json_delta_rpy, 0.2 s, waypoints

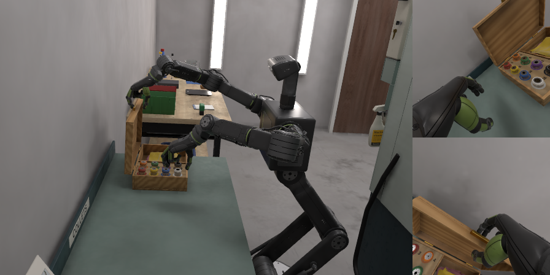R 670 -86 325, 6 0 -100, 100 -5 6, 38, tips 15 21 124, 24 73 126, 6 74 125, -10 41 66, -21 39 60. L 487 237 190, 7 -8 -99, -98 18 -8, 60, tips 15 -9 124, 23 -84 125, 6 -84 125, -10 -40 66, -22 -40 59. Base. Camera 496 1540 792, -8 -93 -35, -100 6 7

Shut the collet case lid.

{"right": {"position": {"x": -2.4, "y": -0.1, "z": 0.0}, "rotation": {"roll": -0.1, "pitch": 0.1, "yaw": 0.0}, "grip": 0.37, "thumb": {"thumb_x": 0.1, "thumb_y": 3.0, "thumb_z": 0.0}, "index": {"index_x": -0.8, "index_y": -2.9, "index_z": 0.0}, "middle": {"middle_x": 0.4, "middle_y": 0.2, "middle_z": 0.6}, "ring": {"ring_x": 0.0, "ring_y": 0.1, "ring_z": 0.0}, "little": {"little_x": 0.2, "little_y": -0.1, "little_z": 0.0}}, "left": {"position": {"x": 0.0, "y": 0.3, "z": -0.1}, "grip": 0.62, "thumb": {"thumb_x": 0.1, "thumb_y": 0.0, "thumb_z": 0.0}, "index": {"index_x": 0.0, "index_y": -0.2, "index_z": 0.0}, "middle": {"middle_x": -0.1, "middle_y": -0.4, "middle_z": -0.1}, "ring": {"ring_x": 0.0, "ring_y": -0.1, "ring_z": 0.0}, "little": {"little_x": 0.4, "little_y": -0.1, "little_z": -0.5}}, "base": {"forward": -0.1, "left": -0.4, "turn_left": 0.0}}
